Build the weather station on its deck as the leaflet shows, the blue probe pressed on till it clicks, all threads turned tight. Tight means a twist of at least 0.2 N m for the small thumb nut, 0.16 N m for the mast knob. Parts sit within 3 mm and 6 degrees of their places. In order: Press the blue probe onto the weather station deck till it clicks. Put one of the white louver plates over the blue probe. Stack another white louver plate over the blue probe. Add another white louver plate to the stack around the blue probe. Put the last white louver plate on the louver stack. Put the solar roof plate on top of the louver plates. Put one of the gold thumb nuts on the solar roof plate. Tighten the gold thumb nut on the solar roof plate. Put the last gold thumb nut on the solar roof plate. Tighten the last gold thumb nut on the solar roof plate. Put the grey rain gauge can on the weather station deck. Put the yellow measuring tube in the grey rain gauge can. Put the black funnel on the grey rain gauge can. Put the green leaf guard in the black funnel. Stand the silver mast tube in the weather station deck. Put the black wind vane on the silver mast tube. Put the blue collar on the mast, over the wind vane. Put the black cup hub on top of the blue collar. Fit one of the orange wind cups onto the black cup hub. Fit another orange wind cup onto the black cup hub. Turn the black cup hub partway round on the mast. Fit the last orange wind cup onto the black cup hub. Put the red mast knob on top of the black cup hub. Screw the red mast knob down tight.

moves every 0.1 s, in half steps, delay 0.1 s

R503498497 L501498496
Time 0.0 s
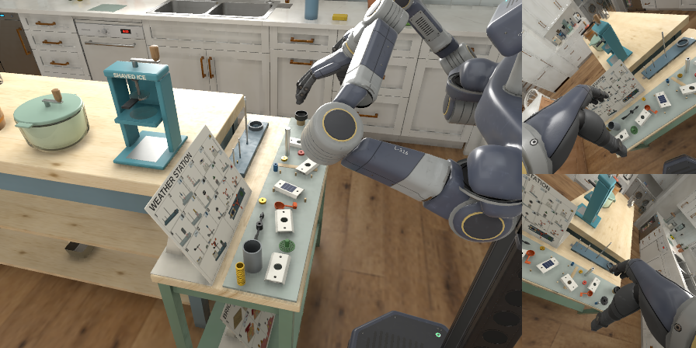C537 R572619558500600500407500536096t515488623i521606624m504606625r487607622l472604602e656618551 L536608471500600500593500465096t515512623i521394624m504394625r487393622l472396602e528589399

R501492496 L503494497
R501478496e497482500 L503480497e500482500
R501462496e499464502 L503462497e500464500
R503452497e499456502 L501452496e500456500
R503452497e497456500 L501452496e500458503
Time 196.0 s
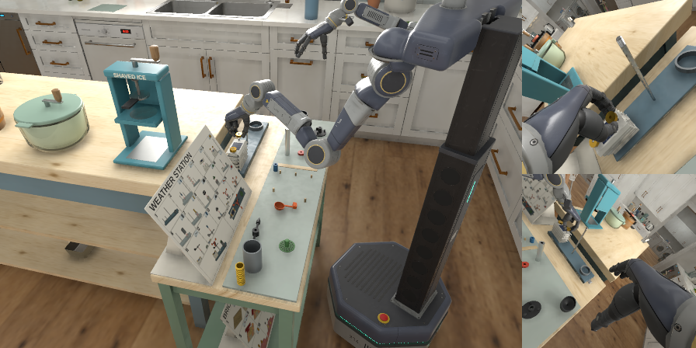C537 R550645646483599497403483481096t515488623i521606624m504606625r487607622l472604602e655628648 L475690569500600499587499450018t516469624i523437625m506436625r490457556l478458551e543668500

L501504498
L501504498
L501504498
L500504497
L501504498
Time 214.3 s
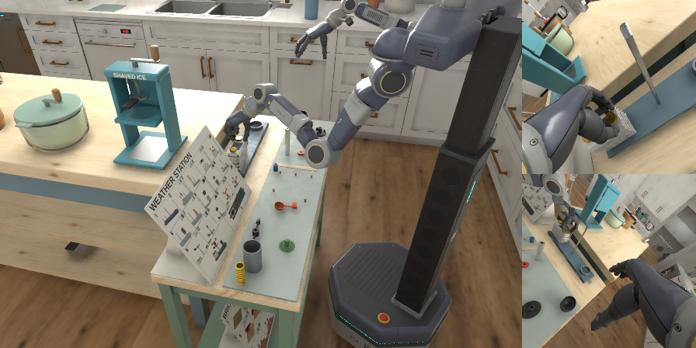C537 R550645646483599497403483481096t515488623i521606624m504606625r487607622l472604602e655628648 L474695570500600501597500476031t515476625i523430626m506430625r490460564l479461559e544668500

L501500498498400499500
L500498500500400500500r500500502
L502500501499400502500
L503498500497402500500
L503498500498408499500
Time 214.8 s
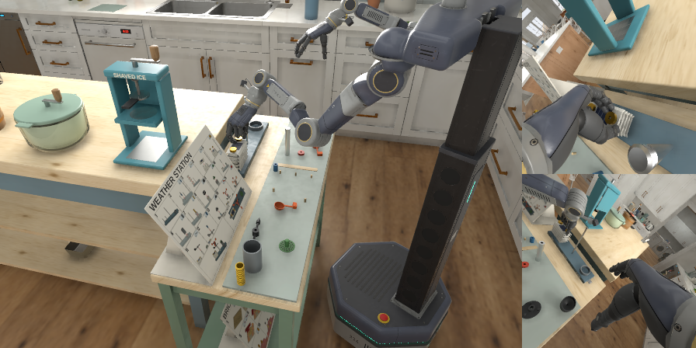C537 R550645646483599497403483481096t515488623i521606624m504606625r487607622l472604602e655628647 L474695570499600500577501564031t515476625i523430626m506430625r490460566l479461559e538661519

L503498500500442500500
L504498498
hold
hold
hold
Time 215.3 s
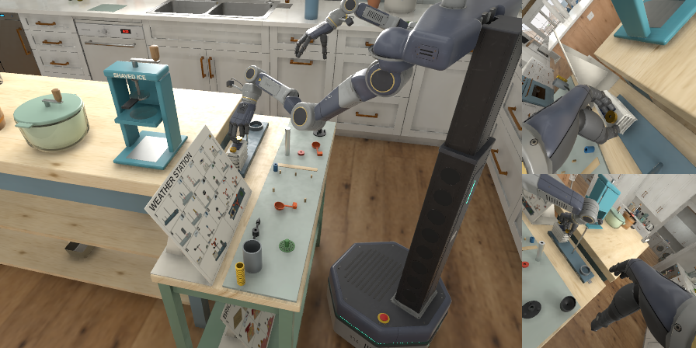C537 R550645646483598497403483481096t515488623i521606624m504606625r487607622l472604602e655628647 L474695570499600499550501586031t515476625i523430626m506430625r490460566l479461559e535653531

hold
Lt500495500i500506500m500505500
L501498498500502500500
L500498497500508500500t500495500i500506500m500505500
L500498497500522500500t500495500i500501500m500506500
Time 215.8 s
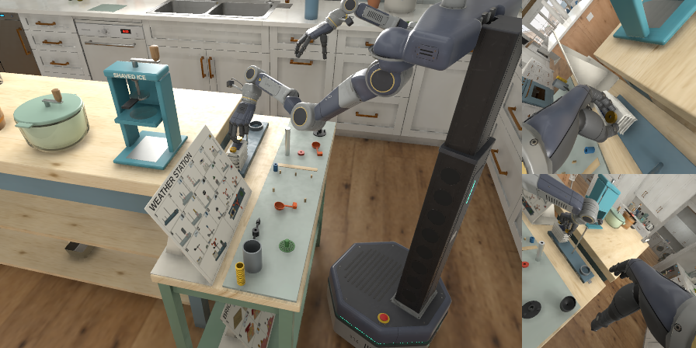C537 R550645646483598497403483481096t515488623i521606624m504606625r487607622l472604602e655628647 L474695570499600499552501586023t515472625i524434626m506434626r490460566l479461559e535653531

L501498498501554498500m500501500e505532451
L503500497501584498500t500494498i500505498m500503498r500500499
L503500497500596500500t501487496i499509498m500507497r500500497l500500497
L501498498500598500500i499509498m500507497l501500497
L501498498500600500500t500487496i499507498r500500497e524530423
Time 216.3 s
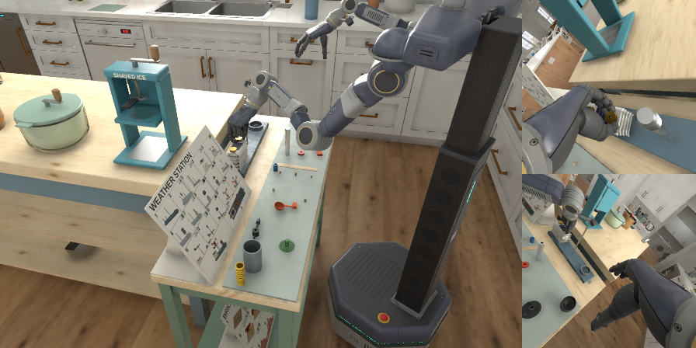C537 R550645646483598497403483481096t515488623i521606624m504606625r487607622l472604602e655628648 L474695569500600499593500537018t516469624i524437626m506436625r490460564l478461558e539663516

L501498498502600501500r500500497l501499498
L501498498500600500500r500500497l501499498
L501498498500600500500r500500497l500500498
L501498498500600500500t500487496r500500497l500500498e485490456
L501498498500600500500t500484495i498508498m500507497l500500498
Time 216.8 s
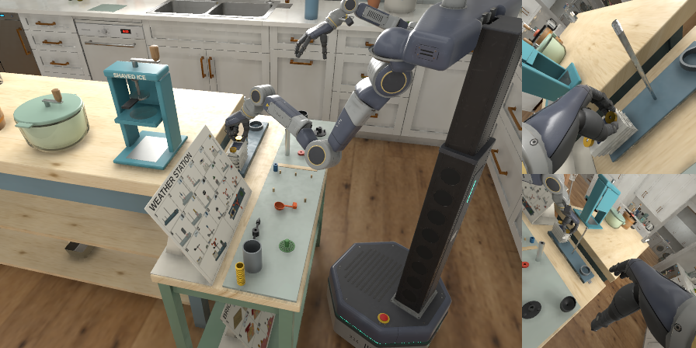C537 R550645646483598497403483481096t515488623i521606624m504606625r487607622l472604602e655628647 L474695569500600499584500446017t516469624i524437625m506437625r490460560l479460554e544668499

L501498498500600500500t501482494m500508497r500499498l500499498
L501498498501600498500i498509497r500499498l500499498
L500498500501602498500
L500498500501594498500t500482494r499499499l500499499
L502496501502560501500
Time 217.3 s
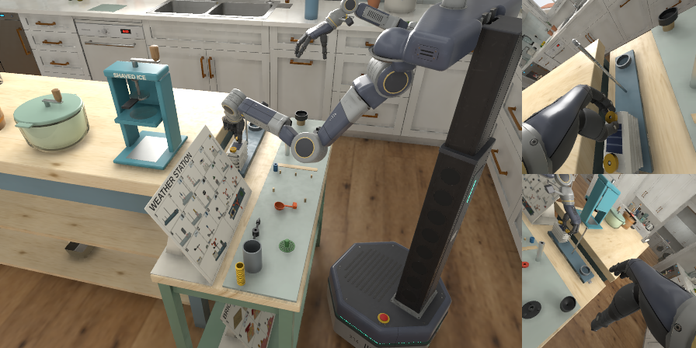C537 R550645646483598497403483481096t515488623i521606624m504606625r487607622l472604602e655628648 L474695569500600499507499400017t517469624i524437625m506437625r490459557l478459551e532659494

hold
L503496500r500498499
hold
L503496500498500499500t499486496i499507498m500506498r500499500
Lt500495499i500502499m500502499r500501500
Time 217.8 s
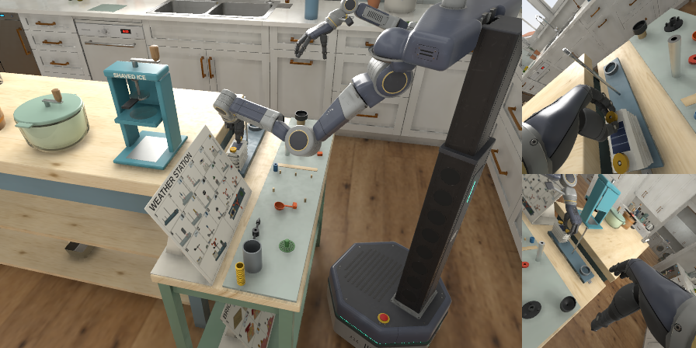C537 R550645646483599497403483481096t515488623i521606624m504606625r487607622l472604602e655628648 L474695569499600500489500401017t517469624i524437625m506437625r490457556l478458551e528654496

L503498500500496500500t500501500i500499500m500499500
L503498500500488500500t500502500i500498500m500498500r500501500
L503498500500476500500t500503500i500497500m500497500
L504500498500446500500t500503500i500496500m500496500
L504500498500418500500t499504500i500496500m500496500r500502503l500502504
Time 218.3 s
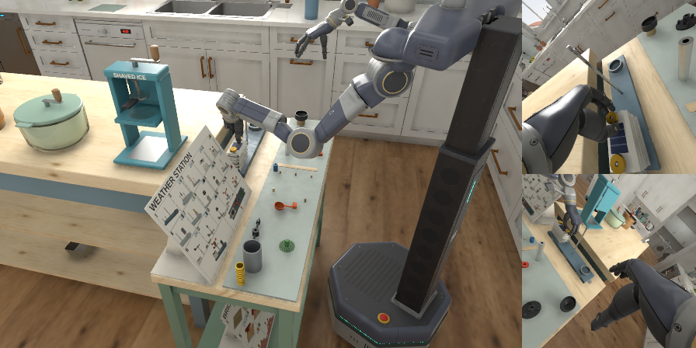C537 R550645646483599497403483481096t515488623i521606624m504606625r487607622l472604602e655628648 L474695569500600500504500400024t517473625i524434625m507434625r490459556l478458551e529656496

L504498498500404500500t499503500m500497500r500501506l500501503e549542489
L503498500500400500500t498502500l501502505
L503498500500400500500t499500500r500500503l500500503
L504500501500402500500t499500500r500500502l500500503
L502500501500400500500r500500502l500500502
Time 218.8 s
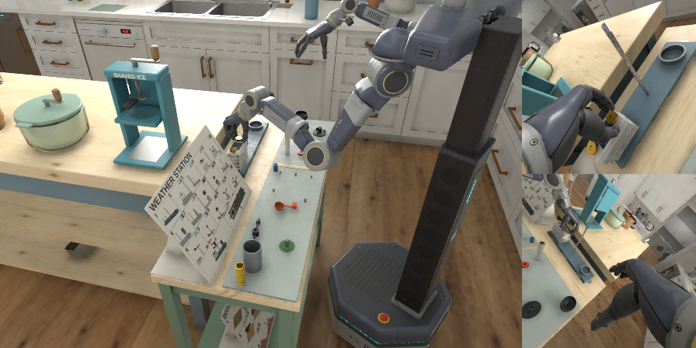C537 R550645646483599497403483481096t515488623i521606624m504606625r487607622l472604602e655628648 L474695569500600500581500441030t516476625i524431625m507431625r490460562l478460556e542667495

L502500501500400500500r500500502
L503500500499400502500r500500502l500500501e479482561
L501500498497400500500r500500502l500500501
L501500498498400499500
L503500500500400500500
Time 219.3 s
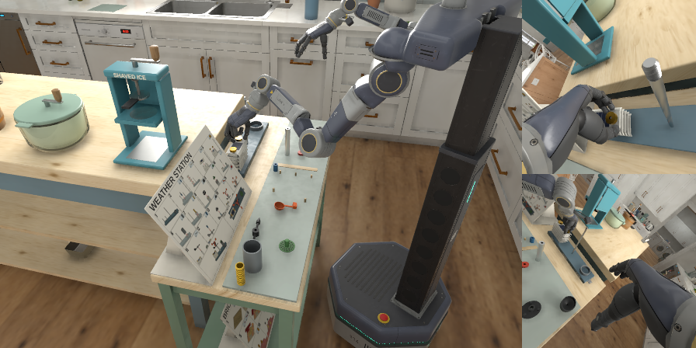C537 R550645646483599497403483481096t515488623i521606624m504606625r487607622l472604602e655628648 L474695569499600500595500531030t515476625i524431625m507431625r490460565l478460559e540665510

L503500500500400500500l501501501
L503498500498408499500
L503498500498442499500
L504498498
hold
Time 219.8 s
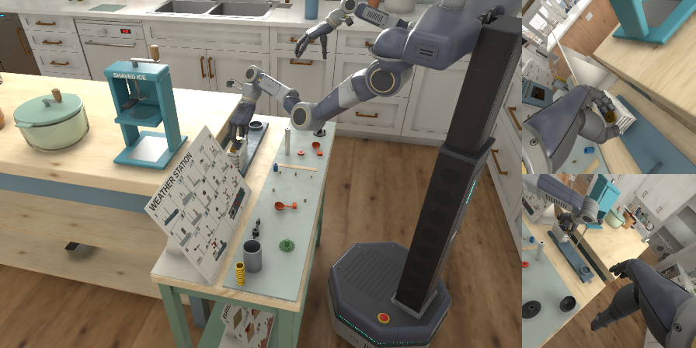C537 R550645647483598497403483481096t515488623i521606624m504606625r487607622l472604602e655628648 L474695570500600499550501586030t515476625i524431625m507431625r490460566l479461560e535653531

hold
L500498497500500500500
hold
Lt500494500i500505500m500505500
L501500498500502500500
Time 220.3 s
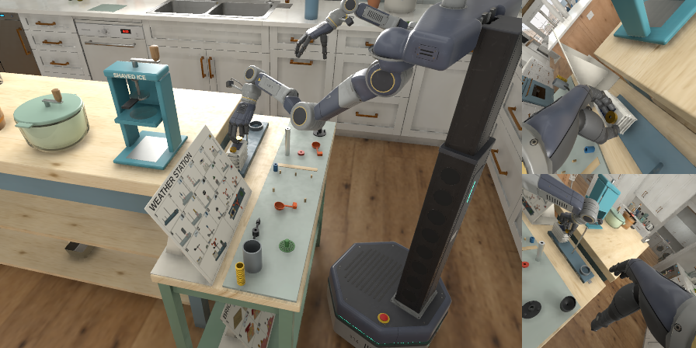C537 R550645646483598497403483481096t515488623i521606624m504606625r487607622l472604602e655628647 L474695570500600499550501586030t515476625i524431625m507431625r490460566l479461560e535653531

L503498497500506500500t500494500i500505500m500505500
L501498496500512500500t500495500i500505500m500501500
L500498497500536500500t500499500i499501500e502520467
L501500498500570500500t500492497i499504498m500504498r500500499l500500499
L503500497500592500500t501484495i498507498m499508497r500500497l500500497
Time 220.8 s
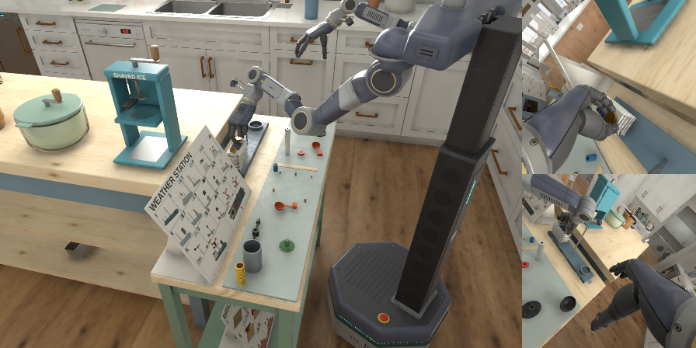C537 R550645646483598497403483481096t515488623i521606624m504606625r487607622l472604602e655628647 L474695570500600499567501574021t515471625i524436626m507435626r490460566l479461560e535655527

L503498497502598501500t501480493i499509497m499510496l501500497
L503498497500600500500r500500497e524536417
L501498498500600500500i499510497r500500497l501499497
L500498497500600500500m500509497
L500498497500600500500r500500497l500500498
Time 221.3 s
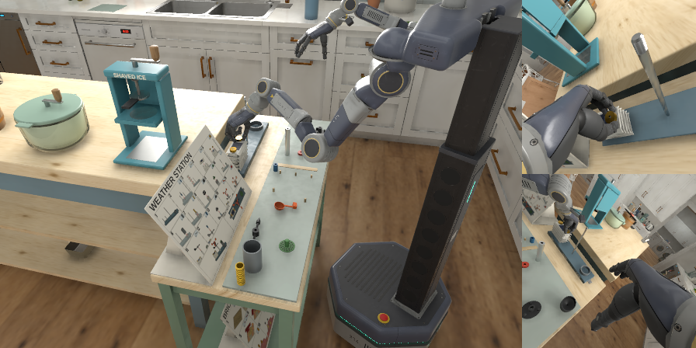C537 R550645646483598497403483481096t515488623i521606624m504606625r487607622l472604602e655628648 L474695570500600499600500490016t516468624i524437625m505436625r490460561l479460555e542667506

L500498497500600500500t500481494i498508498r500500497l500500498e492494451
L500498497501600498500
L498498499501600498500
L498498499500600500500t499481493r500499498l500499498
L498498499500602500500
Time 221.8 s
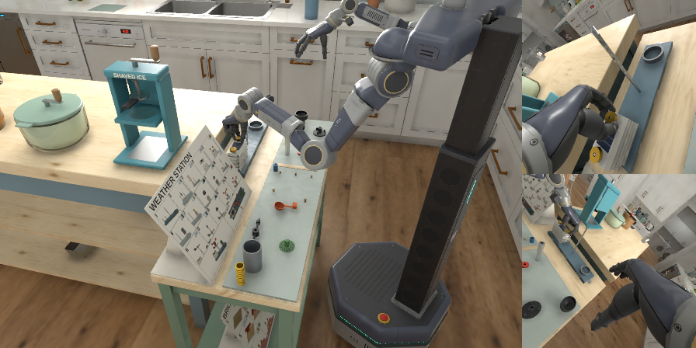C537 R550645646483598497403483481096t515488623i521606624m504606625r487607622l472604602e655628647 L474695569500600499551499414016t516469624i524438625m505437625r491460558l479460553e540665494

L498498499500602500500
L500496500501578498500i499508497r499498499l500499499
L500496500501538498500
hold
hold
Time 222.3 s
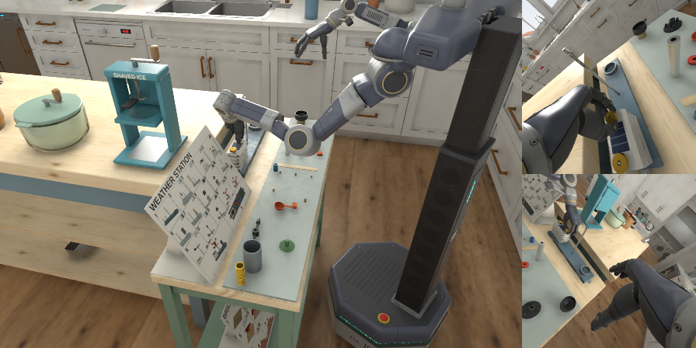C537 R550645646483599497403483481096t515488623i521606624m504606625r487607622l472604602e655628648 L474695569500600500489500401016t516469624i524438625m505437625r490458556l478459551e527654496

Lt498486495i499506498m501506497r500499500
L502498501500496500500t499495499i499502499m500502499
L502496501500488500500t500501500i500499500m500499500r500501500
L500496500498476499500t500502500i500498500m499498500r500501500
L501498498497446500500t500502500i500497500m500497500
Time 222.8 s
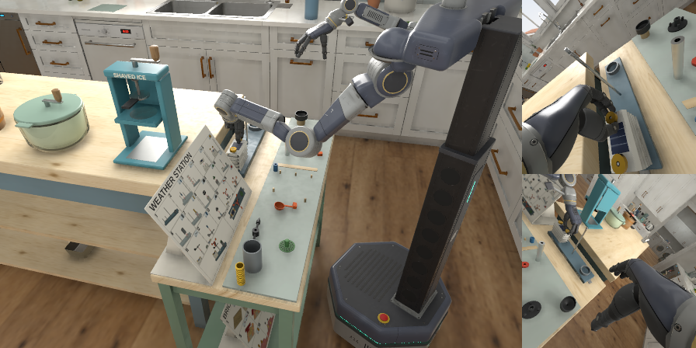C537 R550645646483599497403483481096t515488623i521606624m504606625r487607622l472604602e655628647 L474695569500600501495501400020t516471625i524436625m506436625r490458556l478458551e528655496

L504500498497416500500t500503500i500496500m500496500
L506500500500402500500t500504500i500496500m500496500r500500503l501502502
L503498500502400501500t499503500m501497500r500501504l500502505e544536504
L503498500500400500500i499498500r500501508
L503500500500400500500
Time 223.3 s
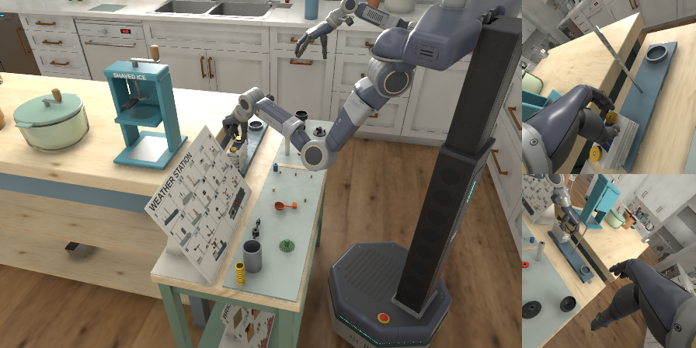C537 R550645646483598497403483481096t515488623i521606624m504606625r487607622l472604602e655628648 L474695569500600500569500427029t516476625i524431625m506431625r490459560l478461554e540665493

L502502501500400500500l500499503
L503500500497400500500r500500502
L501500498497400500500l501500502e478482563
L501500498499400502500r500500501
L501500498500400500500l500500501
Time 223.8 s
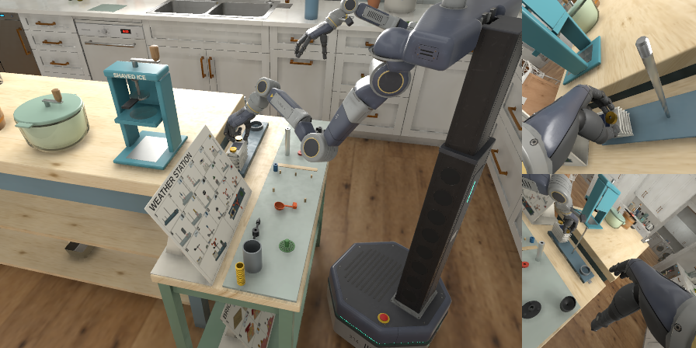C537 R550645646483599497403483481096t515488623i521606624m504606625r487607622l472604602e655628648 L474695569499600500599501512030t515476625i523430625m506431625r490460566l478460558e542667506

L503498500498400499500l500500501
L503498500498400499500
L503498500500406500500
L503498500500442500500l500501501
L504498498
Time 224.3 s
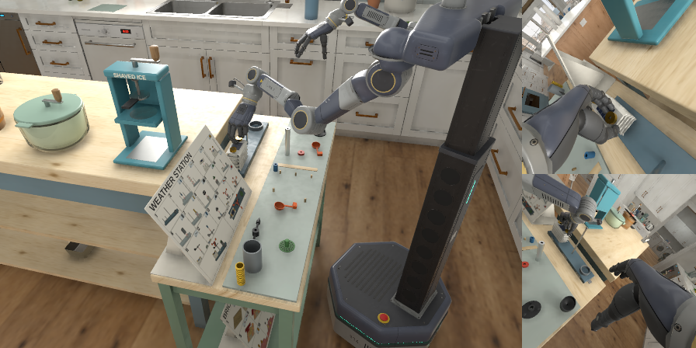C537 R550645647483599497403483481096t515488623i521606624m504606625r487607622l472604602e655628648 L474695570499600500553501585030t515476625i523430625m506431625r490460566l478460559e535655528

L503498497500498500500
Ll501500500
hold
L501500498t500495500i500503500m500504500
Li500510500m500510500
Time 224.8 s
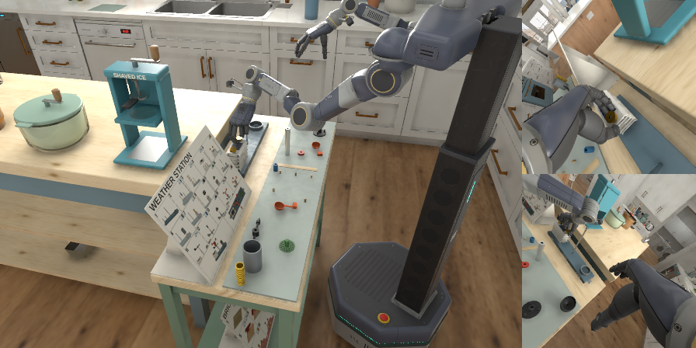C537 R550645646483598497403483481096t515488623i521606624m504606625r487607622l472604602e655628648 L474695570499600500550501586030t515476625i523430625m506431625r490460566l479461560e535653531

L501500498500502500500t500495500m500504500
L501498496500510500500t500495500i500505500m500499500e495500490
L501498498500522500500t500499499i500501499m500502499
L501500498500552500500t500492497i499505498m500506498r500500499l500500499
L501500498500584500500t501485495i499508497m499509497r500500497l500500497
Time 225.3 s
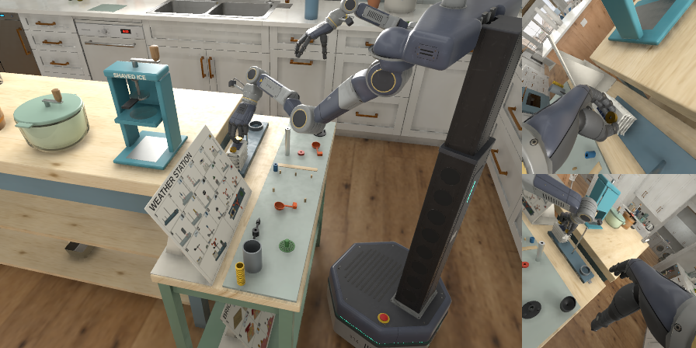C537 R550645646483598497403483481096t515488623i521606624m504606625r487607622l472604602e655628647 L474695570499600499561501579021t516471624i524436626m506435625r490460566l479461560e535654528

L503498497500600500500t501483495i498509497m499508497
L503498497500602500500t500487496i499507498m500506498r500500497l501500497e522540416
L503498497500600500500t500486496i499508498r500500497l501499498
L501498498500600500500t500485496i499509498m500507498l501499498
L501498498500602500500t500483495i498510497m500508497r500500497l500500498
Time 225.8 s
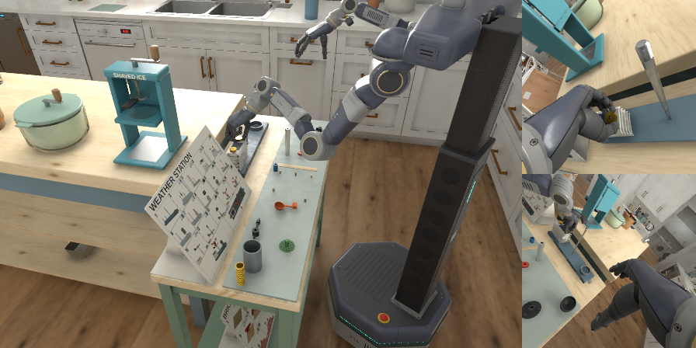C537 R550645646483598497403483481096t515488623i521606624m504606625r487607622l472604602e655628647 L474695569500600499600500499018t516470624i524437625m506437625r490460561l479460555e541666507

L501498498501602498500t500481494l500500498e499500446
L501498498500602500500r500499497l500500498
L500498497500602500500l500499498
L500498497500602500500
L500498497500602500500t499482494m500508497r499499498l500499499
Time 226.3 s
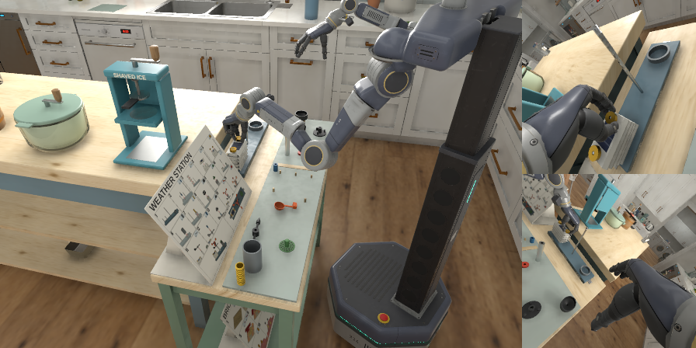C537 R550645646483598497403483481096t515488623i521606624m504606625r487607622l472604602e655628647 L474695569500600499556499417017t516470624i524438625m506438625r490459558l479460552e540665494

L500498497501602498500
L500498500501594498500
L500496500500558500500r500498499l500499499
L500496500500522500500
hold
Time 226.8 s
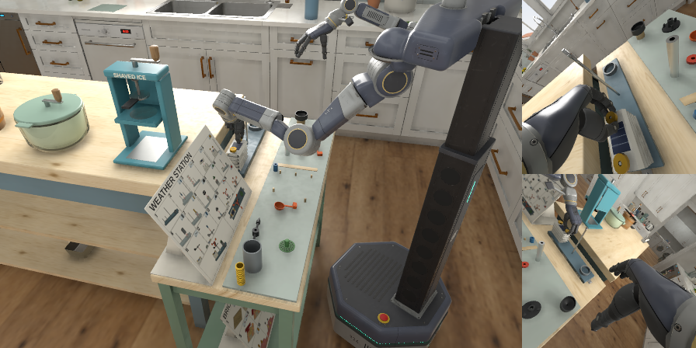C537 R550645646483599497403483481096t515488623i521606624m504606625r487607622l472604602e655628647 L474695569500600500486500401017t517470624i524438625m506438625r490457556l478458551e527653496

hold
Lt498486496i499507498m500506498
L500498500498496499500t499495499i500502499m500502499
L500498500498488499500t500501500i500499500m500499500
L501498498500476500500t500502500i500498500m500498500
L501498498499444502500t500503500i499497500m500497500
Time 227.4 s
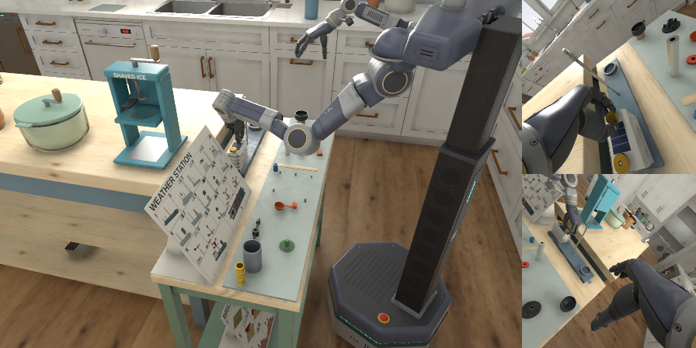C537 R550645646483598497403483481096t515488623i521606624m504606625r487607622l472604602e655628647 L474695569500600500489500401019t517471624i525437625m506437625r490457556l478458551e527653496

L504500498497414500500t500503500i500496500m500495500e548544475
L506498500500402500500t499504500i500496500m500495500r500502504l500502504
L506498500500400500500i500497500r500501503l500501503
L504500501500400500500t499501500m500498500r500502506l501502506
L503500503500400500500t499500500l500500503
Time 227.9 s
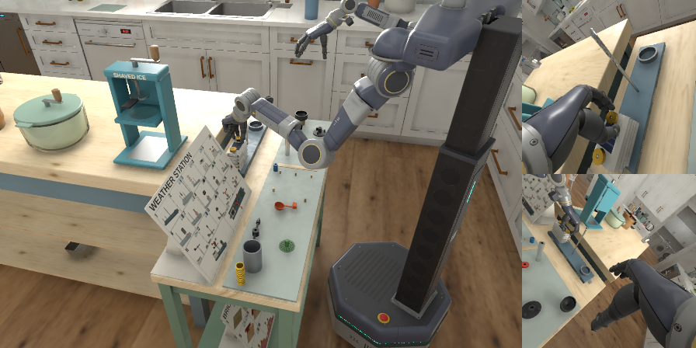C537 R550645646483599497403483481096t515488623i521606624m504606625r487607622l472604602e655628647 L474695569500600500560500420030t516476624i524431625m506431625r490458559l478459553e539664492

L502500501500398500500r500500504l500500503
L501500498499398502500r500500502l500500502e493496554
L503500497497398500500r500500502
L501500498497398500500r500500502
L502500501500398500500r500500502l501500501
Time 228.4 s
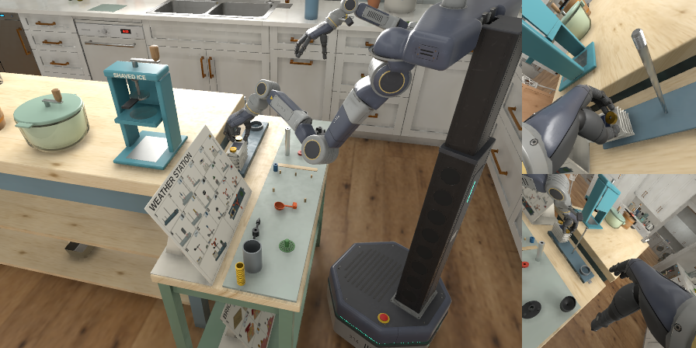C537 R550645646483599497403483481096t515488623i521606624m504606625r487607622l472604602e655628647 L474695569500600500600500502030t516476624i524431625m506431625r490459564l478460558e541666505

L503500500500400500500r500501501e468454589
L503500500498400499500r500501501
L504498498498406499500l500501501
L506498500498440499500
hold
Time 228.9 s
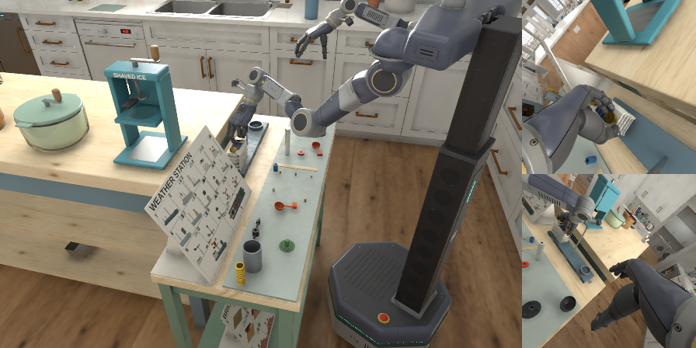C537 R550645646483598497403483481096t515488623i521606624m504606625r487607622l472604602e655628647 L474695570499600500558500581030t515476624i524431625m506431625r490460566l479460559e535654528

hold
hold
hold
Lt500496500i500504500m500503500
L500500497500502500500t500495500i500510500m500510500
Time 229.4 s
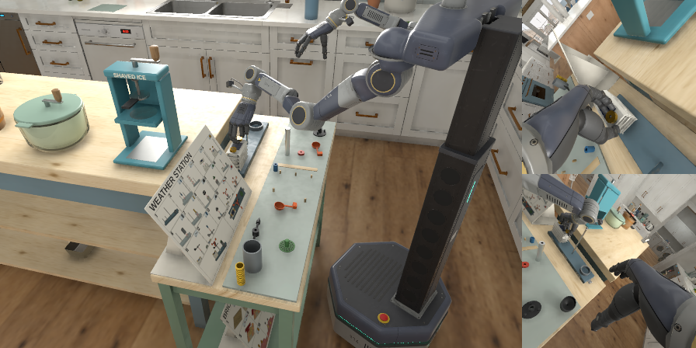C537 R550645646483598497403483481096t515488623i521606624m504606625r487607622l472604602e655628647 L474695570500600499550501586030t515476624i524431625m506431625r490460566l478461560e534652530

L500498497500510500500t500495500i500505500m500506500
L501498498500522500500t500495500i500505500m500501500
L501500498502554501500t500499500i499502500m500501500
L501500498502584501500t500493498i499506498m500505498r500500499l501500499e514548422
L503500497500600500500t500485495i498509497m500509496r500500497l501500497
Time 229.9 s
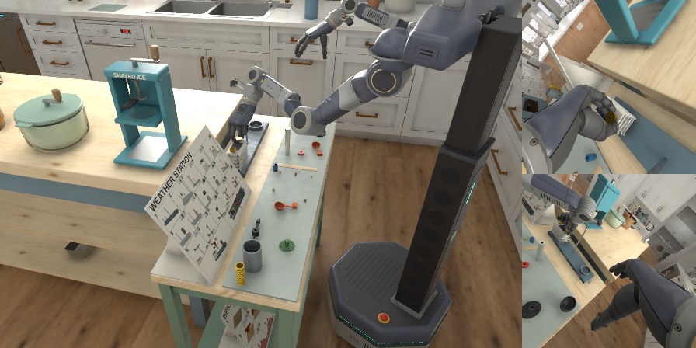C537 R550645646483598497403483481096t515488623i521606624m504606625r487607622l472604602e655628647 L474695570500600499567501574020t516471625i524437626m506435626r490460566l478461560e536657525

L503500497500604500500t501480493i498511496m500510496
L503498497500602500500t500481494r500500497l501500497
L501498498500602500500i498511497r500500497l501500497e520520430
L501498498500602500500r500500497
L501498498500602500500r500500497l500500498
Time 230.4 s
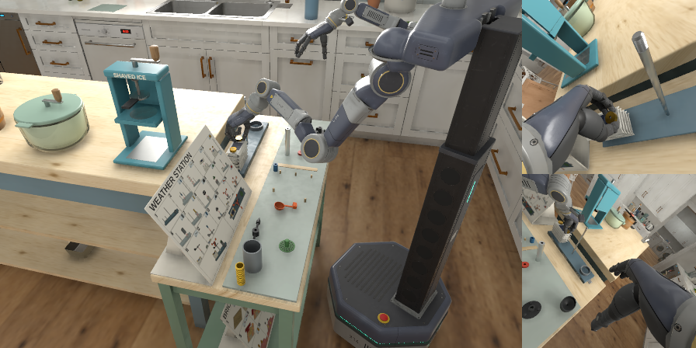C537 R550645646483598497403483481096t515488623i521606624m504606625r487607622l472604602e655628647 L474695569500600500599500488017t517470624i524438625m506438625r490460562l479461556e542667503

L501498498500604500500r500500497l500500498
L501500498500604500500
L501500498500602500500t499481494r500499498l500499498
L501500498500602500500
L500500497500604500500
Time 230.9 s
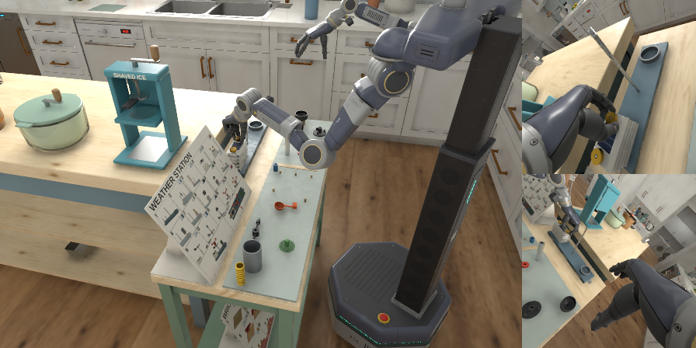C537 R550645646483598497403483481096t515488623i521606624m504606625r487607622l472604602e655628647 L474695569500600499547500411017t517470624i523438626m506438625r491460558l479461553e537663493

L500498497500596500500t498481494r499499499l500499499
L500498500501560498500
L500498500501522498500
Lr500498499l500499500
hold
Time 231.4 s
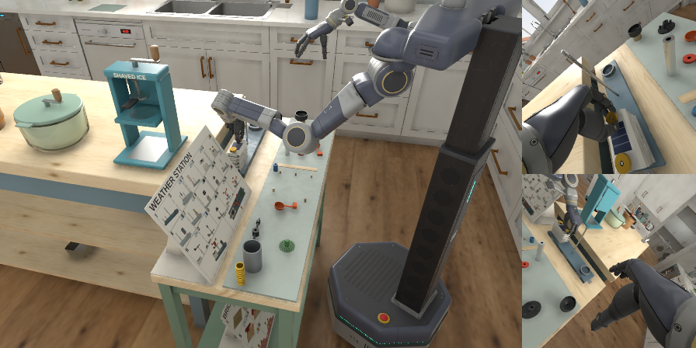C537 R550645646483598497403483481096t515488623i521606624m504606625r487607622l472604602e655628647 L474695569500600500483500401017t517470624i524438626m506439625r490459557l478459551e526652497

Lt497486496i499508498m500506498r500499500
Lt499495499i500503499m500502499r500501500
L501498498497498500500t500501500i500499500m500499500l500501500
L501498498497490500500t500502500i499498500m500498500r500501500e501500493
L503498500500476500500t500503500i499497500m500497500
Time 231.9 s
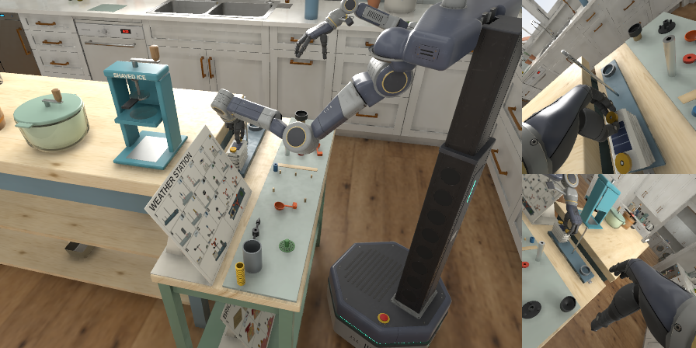C537 R550645646483599497403483481096t515488623i521606624m504606625r487607622l472604602e655628647 L474695569500600500485500401020t518472625i524436626m506437625r490458556l478459551e526652497

L504500498500444500500t500504500i500496500m500496500
L504500498500414500500t499504500i500495500m500495500r500501504l500500503
L504498498500402500500t498504500m500496500r500501503l501501503
L506498500500400500500i500498499r500501507l501501506
L504500501500398500500t499500500i500500499
